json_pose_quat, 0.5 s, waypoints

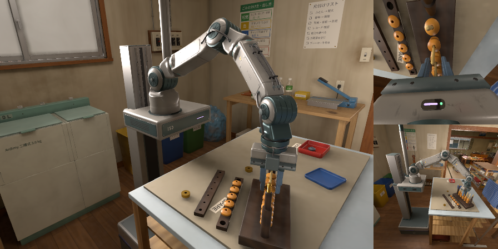R 674 -135 106, 0 0 -100, 93 38 0, 29. Base. Camera 901 -669 489, -68 66 -33, 70 71 -4
{"arm": {"position": [0.674, -0.135, 0.106], "rotation": [0.001, -0.557, -0.830, 0.000], "gripper": 0.029}, "base": [0.000, 0.000, 0.000]}

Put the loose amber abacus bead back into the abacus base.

{"arm": {"position": [0.674, -0.134, 0.105], "rotation": [0.000, -0.558, -0.830, 0.001], "gripper": 0.044}}
